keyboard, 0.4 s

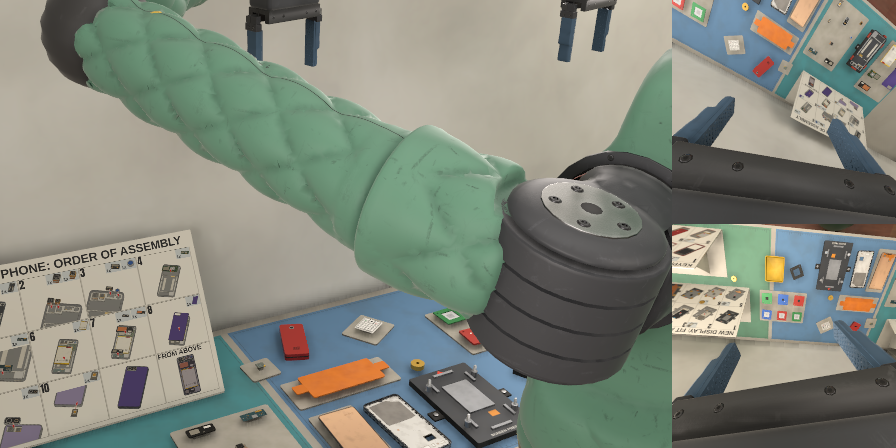R 437 330 1497, 0 100 0, -68 0 -74, 110. L -70 346 1381, 0 100 0, -68 0 -73, 110. Base. Camera 942, 2 41 91, 100 -4 0

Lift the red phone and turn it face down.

R> a5 f22 s3 q13 x48 L> d3 f72 w16 e5 x44
